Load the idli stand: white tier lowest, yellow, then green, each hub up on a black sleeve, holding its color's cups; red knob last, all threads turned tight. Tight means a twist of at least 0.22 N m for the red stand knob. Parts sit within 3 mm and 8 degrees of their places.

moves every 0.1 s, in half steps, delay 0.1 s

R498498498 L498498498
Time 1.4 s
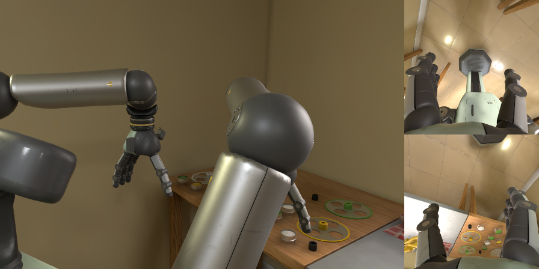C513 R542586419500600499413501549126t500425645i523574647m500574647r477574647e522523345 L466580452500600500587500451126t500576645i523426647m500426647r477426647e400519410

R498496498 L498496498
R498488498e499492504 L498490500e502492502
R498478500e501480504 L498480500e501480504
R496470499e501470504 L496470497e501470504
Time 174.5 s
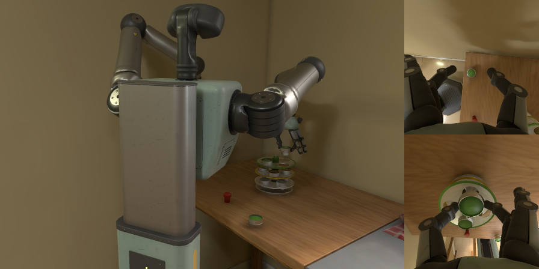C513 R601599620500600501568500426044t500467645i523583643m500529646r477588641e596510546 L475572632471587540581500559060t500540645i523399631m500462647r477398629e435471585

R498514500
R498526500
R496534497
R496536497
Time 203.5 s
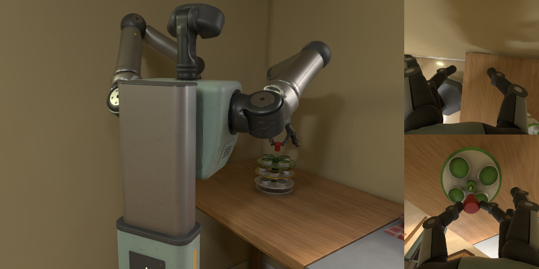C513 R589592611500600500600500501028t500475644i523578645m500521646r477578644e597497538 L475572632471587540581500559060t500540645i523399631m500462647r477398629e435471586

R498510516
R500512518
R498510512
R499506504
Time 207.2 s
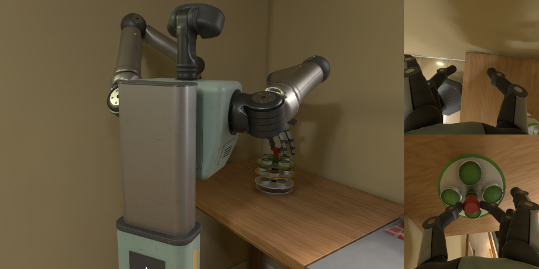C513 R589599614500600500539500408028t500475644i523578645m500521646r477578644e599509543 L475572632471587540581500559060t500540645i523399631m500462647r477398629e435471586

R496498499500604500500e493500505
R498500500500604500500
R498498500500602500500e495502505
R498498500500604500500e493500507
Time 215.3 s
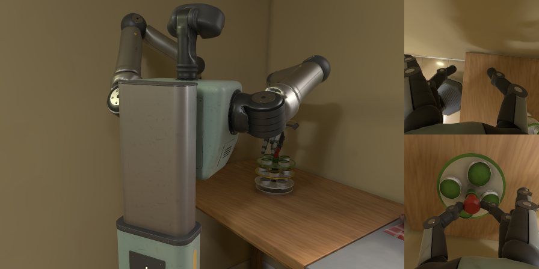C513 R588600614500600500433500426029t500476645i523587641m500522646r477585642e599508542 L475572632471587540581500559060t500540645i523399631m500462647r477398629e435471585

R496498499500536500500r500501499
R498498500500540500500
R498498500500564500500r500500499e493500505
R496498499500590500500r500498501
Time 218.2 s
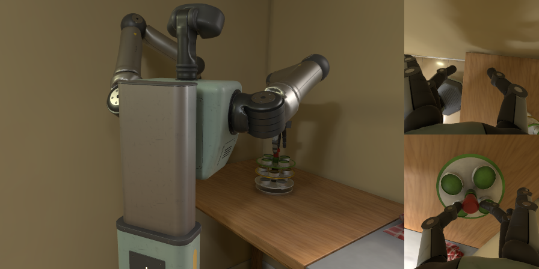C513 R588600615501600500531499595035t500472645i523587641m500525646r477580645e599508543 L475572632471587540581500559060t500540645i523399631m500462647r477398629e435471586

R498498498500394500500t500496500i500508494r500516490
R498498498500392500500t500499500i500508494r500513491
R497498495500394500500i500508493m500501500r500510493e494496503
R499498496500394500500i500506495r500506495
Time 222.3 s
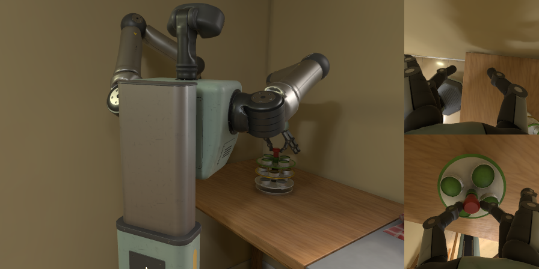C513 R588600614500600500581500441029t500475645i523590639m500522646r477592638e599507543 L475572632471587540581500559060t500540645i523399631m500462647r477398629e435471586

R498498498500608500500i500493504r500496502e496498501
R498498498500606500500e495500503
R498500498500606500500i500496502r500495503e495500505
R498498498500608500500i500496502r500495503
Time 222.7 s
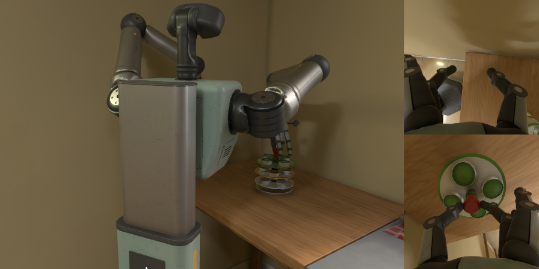C513 R588600614500600500513500401029t500476645i523583643m500522646r477586641e599508543 L475572632471587540581500559060t500540645i523399631m500462647r477398629e435471586

R496498497500608502500e497506506
R496500499500608502500e493500505
R496498499498608500500e491500507
R498498500498608500500e493502507
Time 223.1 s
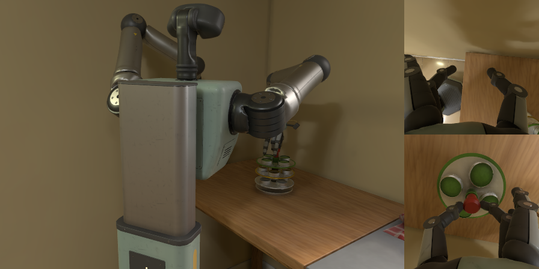C513 R588600614500600500430500429029t500476645i523579645m500522646r477582644e599508543 L475572632471587540581500559060t500540645i523399631m500462647r477398629e435471586

R498500500500606500500e497506506
R498500502500608500500e497504504
R498498502500608500500e495506505
R498498502500608500500e493500505
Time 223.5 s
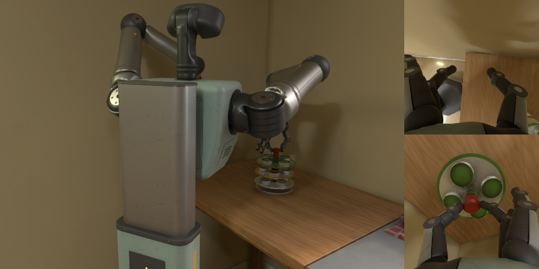C513 R588600614500600500400500502029t500476645i523579645m500522646r477582644e599509543 L475571632471587540581500559060t500540645i523399631m500462647r477398629e435471586

R498500502500608500500e495504505
R500500502500608500500e495502505
R500498502500608500500e495502505
R500498502500608500500e497506506
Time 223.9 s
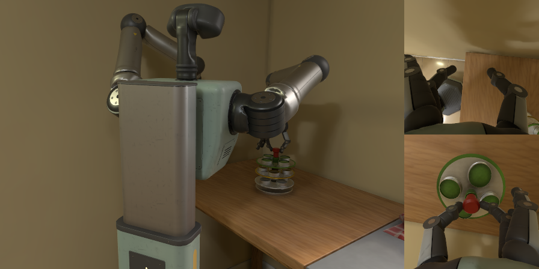C513 R588600614500600500432500574029t500475645i523579645m500522646r477582644e599508543 L475572632471587540581500559060t500540645i523399631m500462647r477398629e435471586

R502500500500608500500e497506504
R502500500500608500500e497506504
R502498500500608500500e497502504
R502500500500608500500e499506504
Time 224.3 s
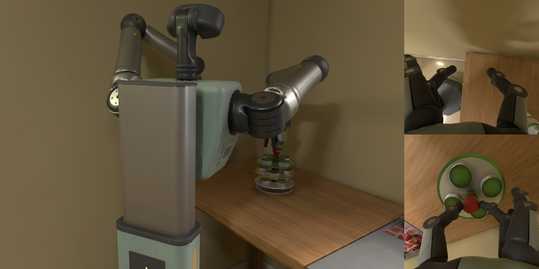C513 R588600615500600499506501600029t500475645i523579645m500521646r477582644e599509543 L475572632471587540581500559060t500540645i523399631m500462647r477398629e435471586

R502500500500600500500
R502498498502564500500
hold
hold
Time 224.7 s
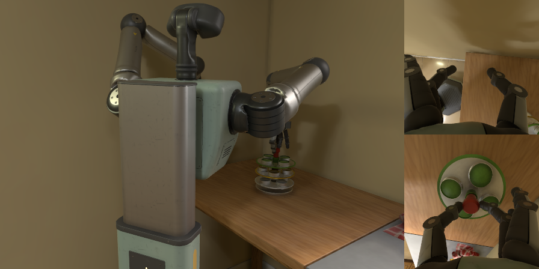C513 R588600615500600500561500580029t500475645i523579645m500521646r477582644e600511543 L475572632471587540581500559060t500540645i523399631m500462647r477398629e435471586

hold
Rt500505499m500494498
R500498500500500498500t500499500m500499500
Rm500501500
R500498498500494500500
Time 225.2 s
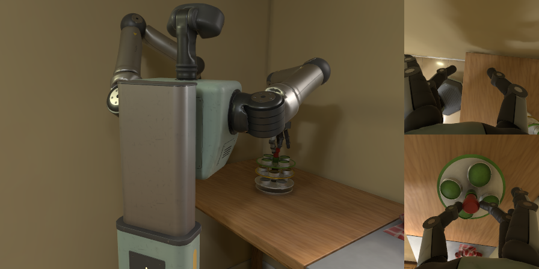C513 R588600615500600500561500579031t500473645i523579645m500522646r477582644e600511543 L475572632471587540581500559060t500540645i523399631m500462647r477398629e436471586

R500500498500468500500t500500499m500501500
R500500498500438500500t500499500m500502500
R498500498500414500500t500496500i500502499m500505500r500501499e483480504
R499498496500400500500t500494500i500512493m500507500r500511493
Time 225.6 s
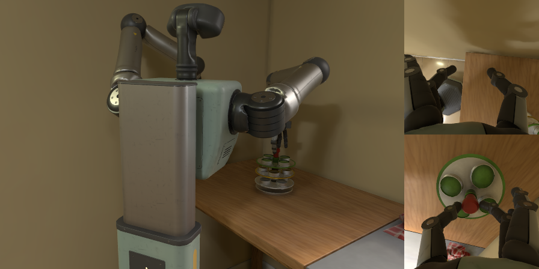C513 R588600615500600500540500592033t500472645i523579645m500523646r477582644e599510543 L475572632471587540581500559060t500540645i523399631m500462647r477398629e435471586

R499496496500394500500i500516490r500513492
R498498498500392500500t500498500i500517489r500513491
R498500498500392500500i500512491r500511492
R498498498502392500500i500508494r500508493e494494501
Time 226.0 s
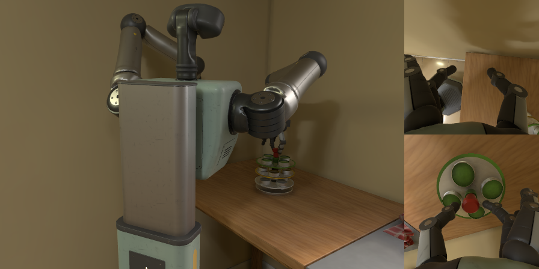C513 R588600615500600499464501593044t500467645i523594636m500529646r477593637e596505543 L475572632471587540581500559060t500540645i523399631m500462647r477398629e435471585

R499498496502394500500r500506495e500502502
R499498496500394500500i500503498e501510504
R499498496500392500500m500501501r500504496
R501500496500394500500r500503497e495502503
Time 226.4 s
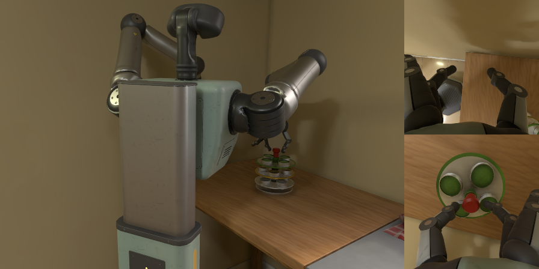C513 R588600615500600499405500530045t500467645i523602630m500530646r477600631e596504543 L475572632471587540581500559060t500540645i523399631m500462647r477398629e435471586

R499498496500392500500i500502498m500501500r500503497e497504504
R498498498500392500500i500502498r500504497e497504504
R500498498502394500500e499504504
R501500496502392500500r500502498e499506504
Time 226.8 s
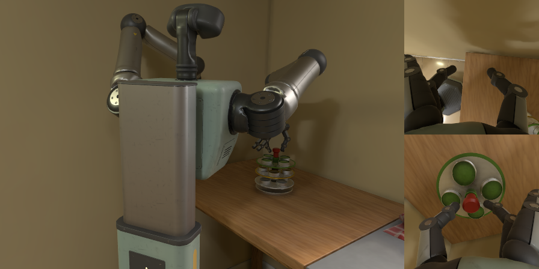C513 R588600614500600499408500460046t500467645i523601631m500531647r477601631e596504543 L475572632471587540581500559060t500540645i523399631m500462647r477398629e435471585

R501500496500392500500
R501498496500394500500e495502505
R498496498502394500500e499504504
R500498498502392500500e499506504
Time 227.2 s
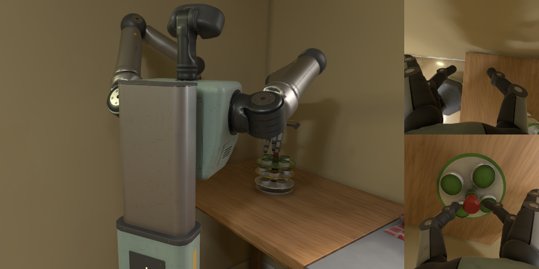C513 R588600614500600499465499406046t500467645i523601631m500531646r477603629e596503542 L475572632471587540581500559060t500540645i523399631m500462647r477398629e435471585

R500498498500392500500e499510506
R500498498500394500500
R500500498500392500500e493500505
R500498498502392500500e497504504
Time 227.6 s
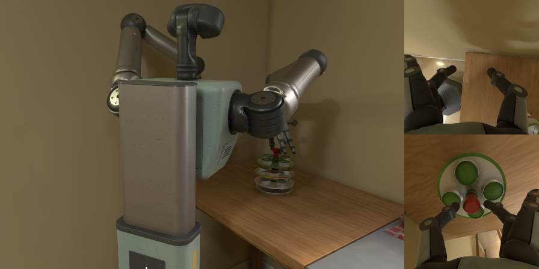C513 R588600614500600499544499410046t500467645i523601631m500531646r477603629e596503543 L475572632471587540581500559060t500540645i523399631m500462647r477398629e435471586

R500498498502394500500e499506504
R500498498502392500500e497504506
R498498498500392500500
R498498498500400500500
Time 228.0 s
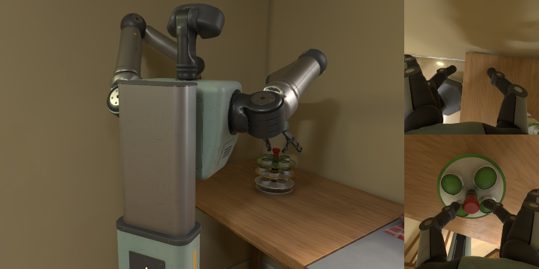C513 R589600615500600500595500470046t500467645i523601631m500531646r477603629e596504542 L475572632471587540581500559060t500540645i523399631m500462647r477398629e435471585

R498498498500438498500
hold
R500498498502498500500
hold
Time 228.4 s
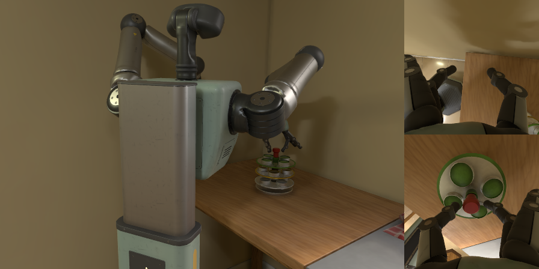C513 R588600615501600499598499518046t500467645i523601631m500531646r477603629e594501542 L475572632471587540581500559060t500540645i523399631m500462647r477398629e435471585

R500498498500500500500
hold
hold
Rt500502500i500502498m500499500
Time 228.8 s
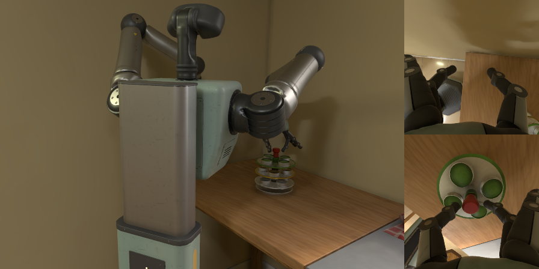C513 R588600615500600500598500518046t500467645i523601631m500531646r477603629e594501543 L475572632471587540581500559060t500540645i523399631m500462647r477398629e435471585

R501498496500500502500t500506500m500495500
Rt500509500m500492500
Rt500506500m500490500
Rt500506500m500495500
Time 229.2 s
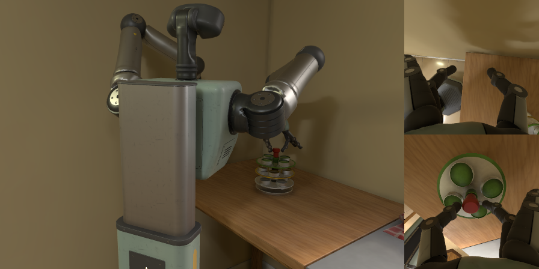C513 R589600614500600499598501518035t500473645i523600632m500525646r477603629e594501542 L475572632471587540581500559060t500540645i523399631m500462647r477398629e435471585

R498498498500506500500t500501500m500499500
R498498498500532500500t500505498i500502498m500495498r500499501
R500500498500562500500t500508497i500499501m500489496r500494505
R500500498500586500500t500510497i500495504m500485495
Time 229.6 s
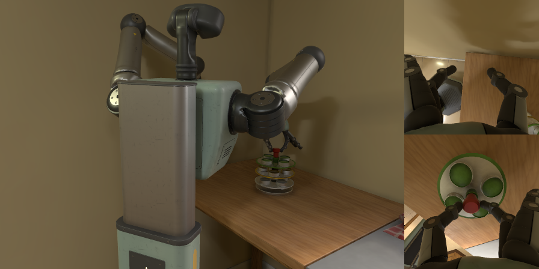C513 R588600614499600499600501501030t500475645i523600632m500523646r477602629e596503542 L475572632471587540581500559060t500540645i523399631m500462647r477398629e435471585

R501498496500594500500i500493505r500494505
R499498496500576500500t500510497i500493505r500494505
R498498498498550500500i500493505r500494505
R498498498498538500500t500509498i500493504m500489497r500493505
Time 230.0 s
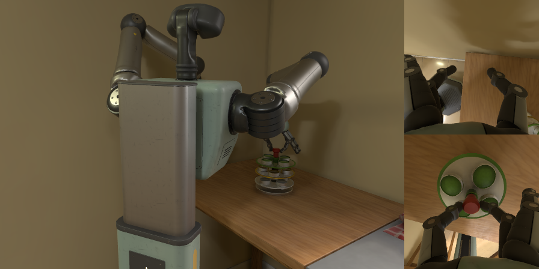C513 R588600614499600500583500445029t500475645i523592637m500522646r477595636e598506543 L475572632471587540581500559060t500540645i523399631m500462647r477398629e435471585

R498498498500536498500t500505499i500494504m500493499
R498498498500534498500t500504499i500497502m500495499r500499501
R499498496500540500500i500498501m500494498r500499500
R498498498500566500500i500501499r500500499e501510504
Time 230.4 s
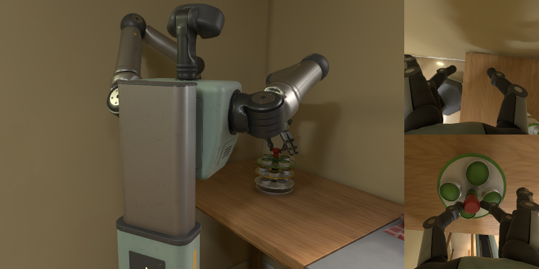C513 R588600614500600499568499427030t500475645i523586641m500523647r477590640e598508543 L475572632471587540581500559060t500540645i523399631m500462647r477398629e435471585

R498498498500592500500r500501499e499508504
R499498496500604500500i500500499m500492498r500497501e495502505
R499498496500606500500t500505499i500498501m500491498r500495503e495502505
R498498498500606500500t500507498i500495502m500489497r500493504e495502505
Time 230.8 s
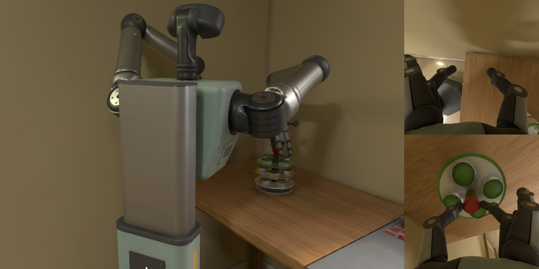C513 R588600614500600500503500400030t500475645i523586641m500523646r477588640e599508543 L475572632471587540581500559060t500540645i523399631m500462647r477398629e435471585

R498498498500608500500t500508498i500495503m500488496r500494503e497506506
R498498498500606500500t500509498i500495503m500487496r500494503e495504507
R498498500500606502500t500509497i500496502m500485495e493500507
R496498499500606502500r500497502e495502507
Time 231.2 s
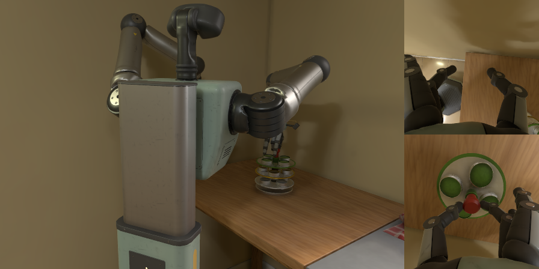C513 R588600614500600500438500422029t500476645i523581644m500522646r477581643e599509543 L475572632471587540581500559060t500540645i523399631m500462647r477398629e435471585

R498498500498608500500i500498501r500498501e493502507
R498498500498608500500
R498498500500606500500e495504505
R498498500500606500500e495500503
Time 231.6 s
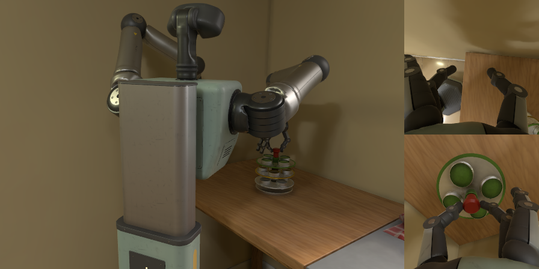C513 R588600614500600499400500491029t500476645i523578645m500522646r477578645e599509543 L475572632471587540581500559060t500540645i523399631m500462647r477398629e436471586

R498498500500608500500e493500507
R500498500500606500500e493500507
R500498500500606500500e495502505
R500498500500608500500e497506506
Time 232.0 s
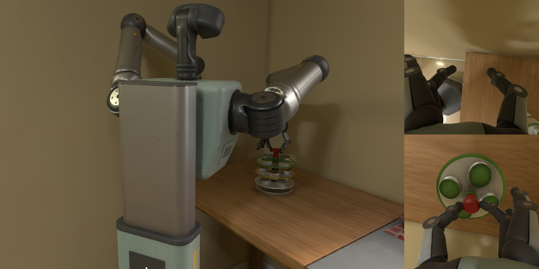C513 R588600614500600499431500572029t500475645i523578645m500522646r477578645e599509543 L475572632471587540581500559060t500540645i523399631m500462647r477398629e435471585

R500498500500608500500e497508508
R502498498500608500500e495500505
R502498498500608500500
R500498498500608500500e497504506
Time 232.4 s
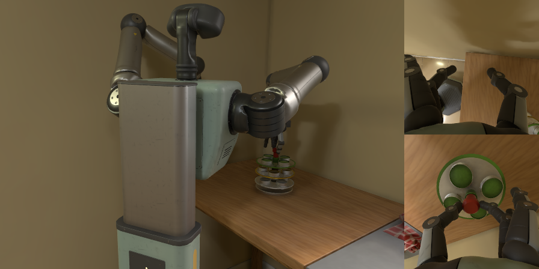C513 R588600615500600500494500600029t500475645i523578645m500521646r477578645e599509543 L475572632471587540581500559060t500540645i523399631m500462647r477398629e435471586

R500498498500600500500
R500498498500562500500
R500498498500522500500
Rt500509498i500499500m500489497
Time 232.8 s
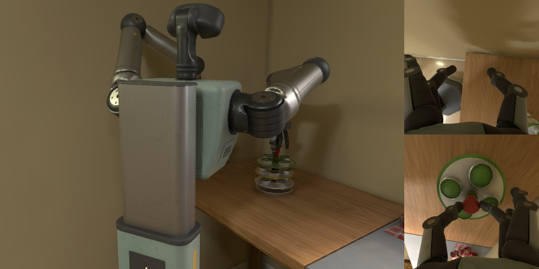C513 R588600615500600500558500582029t500475645i523578645m500521646r477578645e600510543 L475572632471587540581500559060t500540645i523399631m500462647r477398629e435471586

R500498498500500500500t500510497m500488496
Rt500508498m500490497
Rt500503499i500501500m500497499
Rt500499500m500501500
hold
R498498498500496500500m500501500
R498498498500468500500t500499500m500501500e490490503
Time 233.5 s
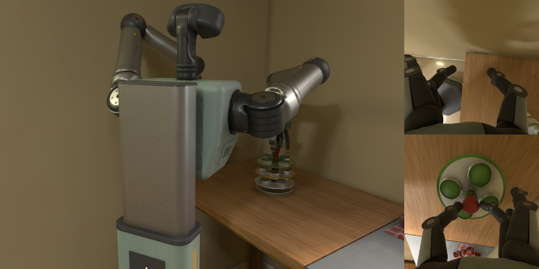C513 R588600615500600500559501581032t500473645i523578645m500523646r477578645e600510543 L475572632471587540581500559060t500540645i523399631m500462647r477398629e435471586

R498498498500438500500t500497500m500503500
R499498496502414498500t500494500i500508496m500507500r500508496
R499500496502400500500i500514492r500515491e485480504
R499498496500394500500t500497500i500514492r500519489
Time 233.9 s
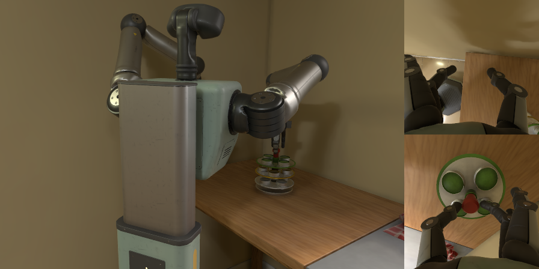C513 R588600615500600500512500599040t500469645i523582643m500527646r477582643e598506543 L475572632471587540581500559060t500540645i523399631m500462647r477398629e435471585

R498498498500394500500i500513491r500515490
R498498498502394500500i500511492m500501500r500510493e494496503
R499498496502392500500i500509493r500506495e499506504
R499498496500392500500e499508504
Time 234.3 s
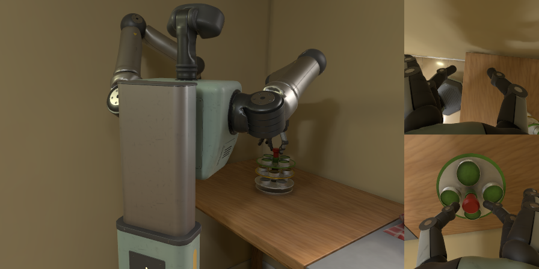C513 R588600615500600500445500584045t500468645i523597634m500530646r477599632e596504543 L475572632471587540581500559060t500540645i523399631m500462647r477398629e435471585

R501500496500394500500
R500500498502394500500i500501499r500502498e497504506
R498498498502392500500i500501499
R499498496502392498500e497502504
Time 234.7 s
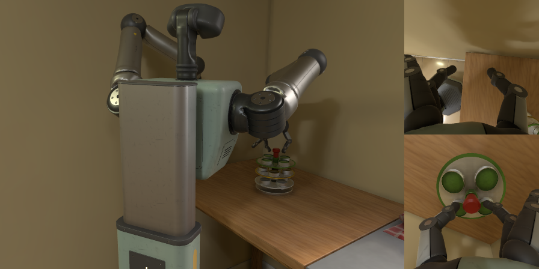C513 R588600615500600500402500519045t500468645i523602630m500530646r477601631e596504542 L475572632471587540581500559060t500540645i523399631m500462647r477398629e435471585

R499498496502394498500e501510504
R501498496500396500500i500502498e499508506
R500498498500394500500e495504505
R500498498500392500500e495504505
